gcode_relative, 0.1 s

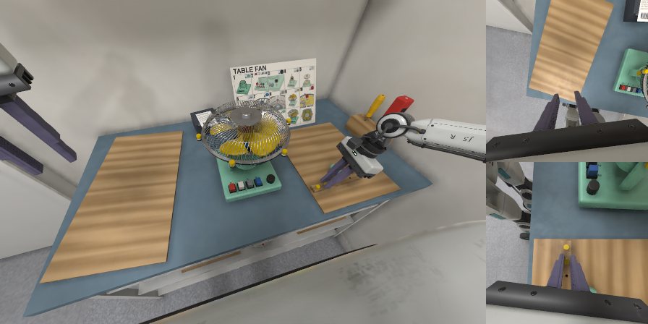R 374 -399 36, 4 31 -95, 99 -13 0, 15. L 420 260 314, 0 0 -100, 35 -94 0, 39. Base. Head -15 50. Camera 144 -21 534, 62 -17 -76, -27 -96 0

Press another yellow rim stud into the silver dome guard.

T1 G91 G1 X0.0 Y0.0 Z0.0 A0.0 B0.0 C0.0 S0.4
